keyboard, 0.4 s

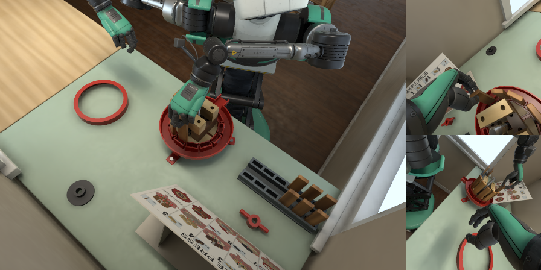R -223 703 750, 0 100 0, 77 0 -64, 21, tips 15 28 124, 23 64 125, 6 65 126, -10 40 66, -22 39 60. L -19 678 440, 1 100 0, 64 0 76, 7, tips 15 -36 124, 23 -59 125, 6 -58 125, -10 -43 56, -22 -42 51. Base. Camera 895, 5 87 49, 100 -6 0

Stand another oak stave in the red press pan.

L> a8 f2 w4 x7
